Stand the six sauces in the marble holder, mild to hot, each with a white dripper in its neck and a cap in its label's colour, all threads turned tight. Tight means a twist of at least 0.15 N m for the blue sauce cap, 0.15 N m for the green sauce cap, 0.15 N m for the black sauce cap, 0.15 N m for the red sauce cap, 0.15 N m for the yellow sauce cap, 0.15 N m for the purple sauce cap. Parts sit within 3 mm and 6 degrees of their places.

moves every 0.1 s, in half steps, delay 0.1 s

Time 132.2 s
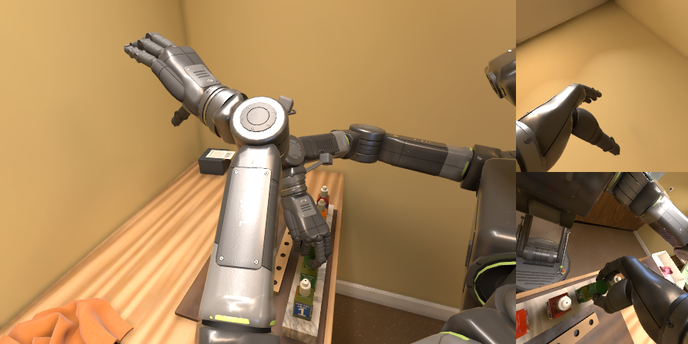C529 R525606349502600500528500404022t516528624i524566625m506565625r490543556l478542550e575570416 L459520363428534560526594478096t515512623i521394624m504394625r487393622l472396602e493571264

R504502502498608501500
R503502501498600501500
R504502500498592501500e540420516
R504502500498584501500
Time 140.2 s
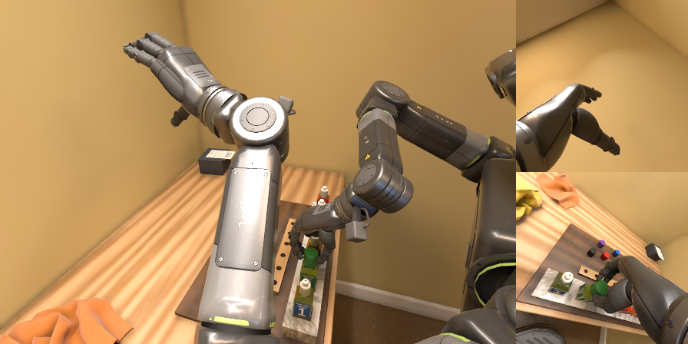C529 R526607349502600499409502541027t515526625i524569625m506568625r490543556l478542551e579545411 L459520363428534560526594478096t515512623i521394624m504394625r487393622l472396602e493571264

R503498501498394501500t500496500i500503500r500498506l501498505e542538573
R503496501498400501500r500499504l501496505
R503494501498406501500m500501500l501498505e520540537
R500496500498410501500r500498503l500500503
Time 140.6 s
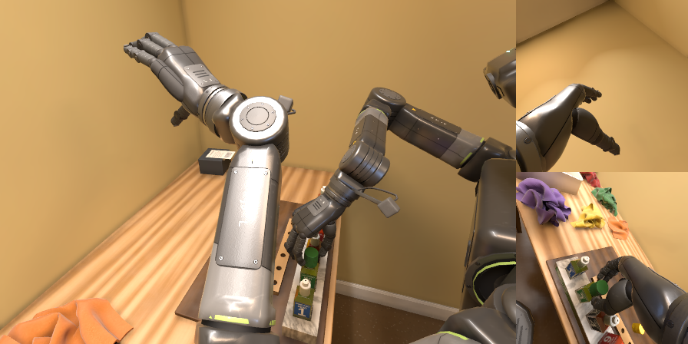C529 R526607349502600501406502466036t515521625i524573625m506572625r490541561l479540555e587552426 L459520363428534560526594478096t515512623i521394624m504394625r487393622l472396602e493571263

R500496500498412501500r500498504l500500503
R501500502498412501500e483558499
R501498502500412500500r500500502
R503498501500404500500
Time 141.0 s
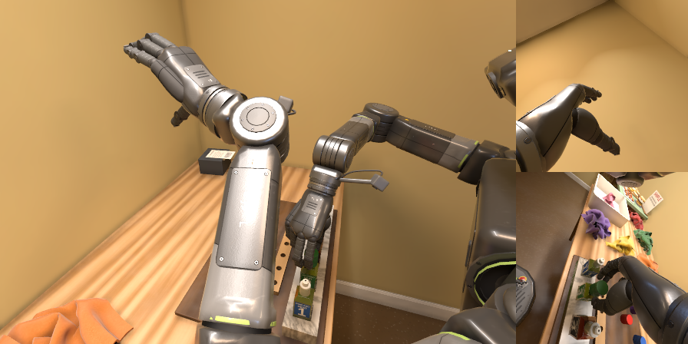C529 R526607349501600501445502416036t515521625i524573625m506573625r490539564l478539559e587563429 L459520363428534560526594478096t515512623i521394624m504394625r487393622l472396602e493571263

R503498498500394500500r500501501
R502498499500388500500r500501501e444518431
R502498499500384500500e445470416
R503498501500384500500e449448404
